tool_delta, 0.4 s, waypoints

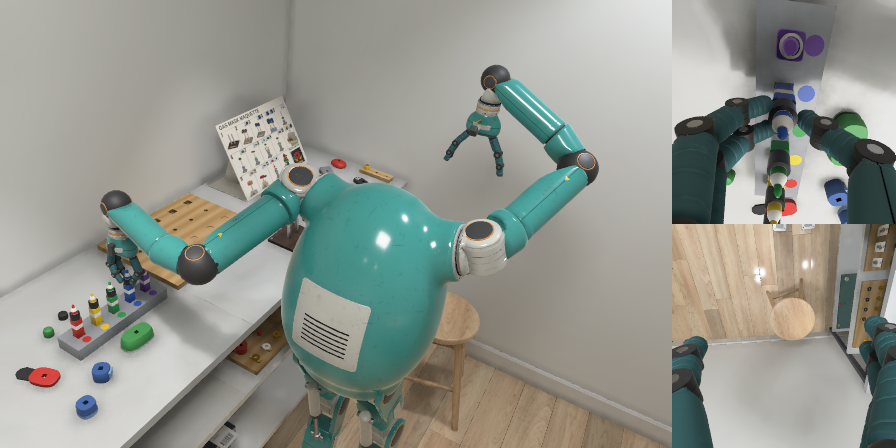R 444 663 1380, 0 100 0, -85 0 52, 126, tips 0 -75 146, 12 74 147, -12 74 147. L -472 1004 1190, 1 100 1, 88 0 -47, 18, tips 0 19 145, 12 -17 147, -12 -14 146. Base. Camera 1896, 5 55 84, 100 -9 0

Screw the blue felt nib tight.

R500500500 L501499496500500414507t500502500i500496500m500494500 B500500500
